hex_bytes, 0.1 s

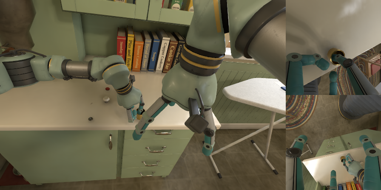R 98 249 203, 0 100 0, -78 0 63, 142, tips 0 -82 147, 71 41 147, -71 41 147. L 38 452 425, 40 90 15, 84 -43 33, 10, tips 0 0 147, 16 -10 108, -16 -10 108. Camera 478, 8 64 77, 99 -13 0

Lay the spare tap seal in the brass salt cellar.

8008008008008008000008008008008008008008008008007FD8317AC800800800EEC800800800800800800800800800
